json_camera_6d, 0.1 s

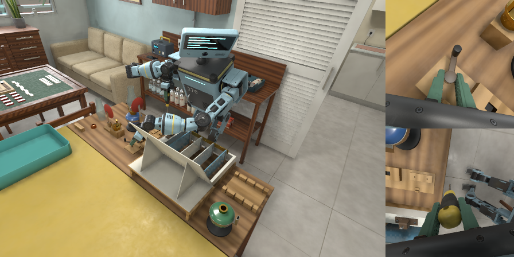R -177 -214 1473, -8 80 59, 27 -55 79, 32. L -381 86 1346, -62 58 52, 13 -58 81, 21. Base. Camera 942, 7 -80 -59
{"right": {"position": [-0.177, -0.214, 1.473], "rotation": [-0.959, -0.223, 0.177, 0.274, -0.552, 0.787], "gripper": 0.032}, "left": {"position": [-0.381, 0.086, 1.346], "rotation": [-0.770, -0.573, -0.282, 0.135, -0.577, 0.805], "gripper": 0.021}, "base": [0.000, 0.000, 0.000]}

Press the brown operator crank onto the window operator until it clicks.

{"right": {"position": [-0.177, -0.215, 1.473], "rotation": [-0.959, -0.223, 0.177, 0.274, -0.552, 0.788], "gripper": 0.000}, "left": {"position": [-0.358, 0.063, 1.335], "rotation": [-0.761, -0.597, -0.253, 0.184, -0.573, 0.798], "gripper": 0.000}, "base": [0.000, 0.000, 0.000]}
